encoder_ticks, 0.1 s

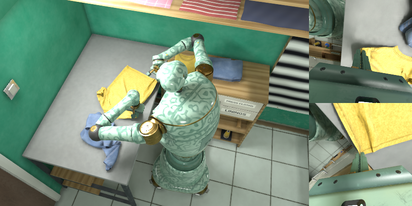R joints 93 54 -99 123 -131 95 -48, 418 -220 40, 0 0 -100, 100 0 0, 3. L joints 82 35 -85 134 114 -118 72, 337 109 64, -1 -1 -100, 91 42 -1, 3. Torso joints 259. Base. Camera -310 647 1501, 36 -40 -84, -77 -64 -2
3110,2660,923,3443,557,3133,1498,3,2975,2450,1080,3573,3345,704,2865,3,259,0,0,2048

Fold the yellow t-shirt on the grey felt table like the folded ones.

3119,2659,927,3437,566,3137,1485,6,3003,2449,1097,3559,3390,695,2810,0,259,0,0,2048
